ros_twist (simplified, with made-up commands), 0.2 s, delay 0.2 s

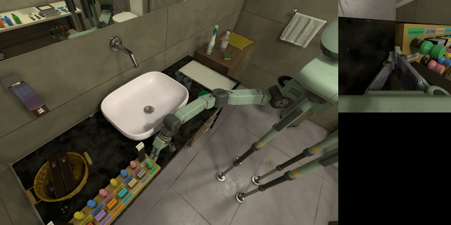R 409 780 26, -11 51 -85, -18 83 53, 0. Base. Camera 122 962 864, 46 -42 -78, -60 -80 7

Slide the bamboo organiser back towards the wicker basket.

twist: {linear: {x: 0.013, y: -0.064, z: 0.042}, angular: {x: 0.00, y: 0.00, z: 0.00}}
gripper: {position: 0.000}
cmd_vel: {linear: {x: 0.000, y: 0.000}, angular: {z: 0.00}}
